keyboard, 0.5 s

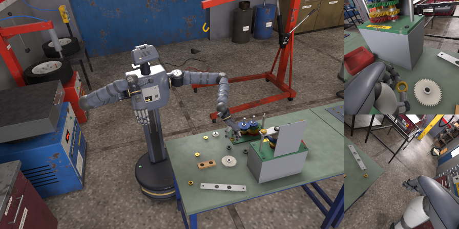R -231 819 1090, 0 100 0, 33 0 -94, 96, tips 15 -12 123, 21 106 124, 4 106 125, -13 107 122, -28 104 102. L 290 1110 1156, -20 90 -39, -89 0 46, 11, tips 17 -29 106, 17 -65 108, 6 -45 64, -10 -43 57, -22 -42 52. Base. Camera 1230, -5 60 80, 100 9 0

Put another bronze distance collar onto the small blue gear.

L> d81 r32 w79 q2 x11 middle 0 1 1
